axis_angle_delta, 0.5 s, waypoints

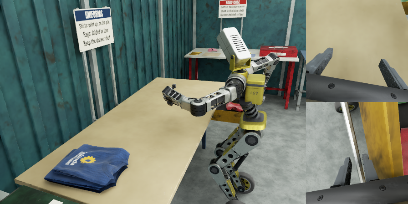R -75 -507 699, 14 18 -97, 99 1 14, 25. L 442 171 937, 0 -70 -71, -97 18 -18, 100. Base. Camera -108 1711 1620, 40 -84 -37, -91 -41 -5

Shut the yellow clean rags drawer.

right position: 0.0 0.0 0.0; gripper: 1.8
base: 0.0 0.0 0.0
